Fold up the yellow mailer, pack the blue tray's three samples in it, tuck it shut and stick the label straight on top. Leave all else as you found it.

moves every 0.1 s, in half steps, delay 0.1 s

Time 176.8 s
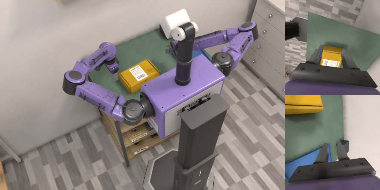C554 R520830583457564564465423554029e621764539 L435824522500600500445500583060e407743447

hold
hold
hold
hold
hold
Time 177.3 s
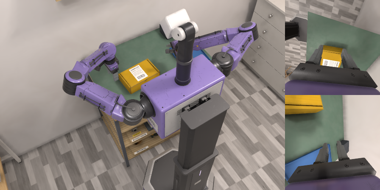C554 R520830583457564564465423554029e621764539 L435824522500600500445500583060e407743447

done
